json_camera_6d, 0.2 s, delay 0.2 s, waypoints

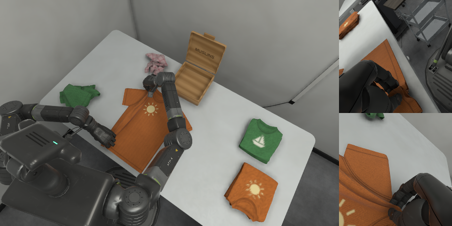R -107 -127 1197, 1 41 91, -80 -54 25, 2, tips 16 43 122, 20 59 125, 4 60 125, -12 55 122, -28 57 109. L -321 156 1071, 1 41 91, -83 -51 23, 0, tips 15 -46 121, 20 -59 125, 4 -58 124, -12 -54 122, -28 -56 109. Base. Camera 1072, -1 -41 -91
{"right": {"position": [-0.107, -0.127, 1.197], "rotation": [-0.595, 0.737, -0.322, -0.804, -0.538, 0.254], "gripper": 0.002, "thumb": [0.016, 0.043, 0.122], "index": [0.020, 0.059, 0.125], "middle": [0.004, 0.060, 0.125], "ring": [-0.012, 0.055, 0.122], "little": [-0.028, 0.057, 0.109]}, "left": {"position": [-0.321, 0.156, 1.071], "rotation": [-0.565, 0.755, -0.334, -0.825, -0.514, 0.235], "gripper": 0.000, "thumb": [0.015, -0.046, 0.121], "index": [0.020, -0.059, 0.125], "middle": [0.004, -0.058, 0.124], "ring": [-0.012, -0.054, 0.122], "little": [-0.028, -0.056, 0.109]}, "base": [0.000, 0.000, 0.000]}

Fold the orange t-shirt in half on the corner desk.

{"right": {"position": [-0.107, -0.152, 1.142], "rotation": [-0.595, 0.736, -0.323, -0.803, -0.540, 0.250], "gripper": 0.000, "thumb": [0.019, 0.066, 0.110], "index": [0.020, 0.043, 0.119], "middle": [0.004, 0.052, 0.121], "ring": [-0.012, 0.055, 0.122], "little": [-0.028, 0.057, 0.109]}, "left": {"position": [-0.321, 0.132, 1.017], "rotation": [-0.558, 0.761, -0.330, -0.830, -0.507, 0.233], "gripper": 0.000, "thumb": [0.018, -0.068, 0.110], "index": [0.020, -0.041, 0.118], "middle": [0.004, -0.051, 0.121], "ring": [-0.012, -0.054, 0.122], "little": [-0.028, -0.055, 0.109]}, "base": [0.001, 0.000, 0.000]}
